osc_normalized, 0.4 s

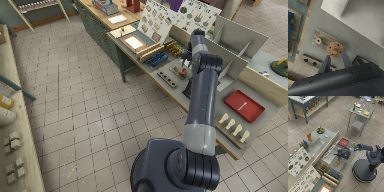R 737 2 969, 1 1 -100, 6 -100 -1, 37. Base. Camera 10 168 1590, 53 11 -84, 21 -98 0

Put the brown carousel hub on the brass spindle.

[0.008, 0.014, -0.215, -0.003, 0.014, 0.000, 0.33, 0.000, 0.000, 0.000]
